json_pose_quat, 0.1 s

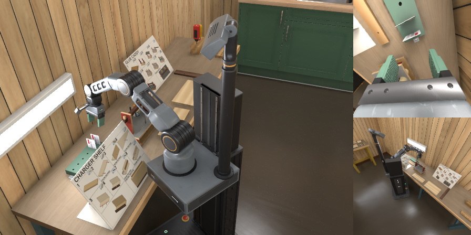R 217 -537 165, 16 8 -98, 27 -96 -3, 68. Base. Camera 709 927 1305, -45 -65 -61, -80 60 -5
{"arm": {"position": [0.217, -0.537, 0.165], "rotation": [0.028, -0.986, -0.137, -0.087], "gripper": 0.068}, "base": [0.000, 0.000, 0.000]}

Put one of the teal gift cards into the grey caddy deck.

{"arm": {"position": [0.231, -0.534, 0.148], "rotation": [0.026, -0.974, -0.206, -0.095]}}
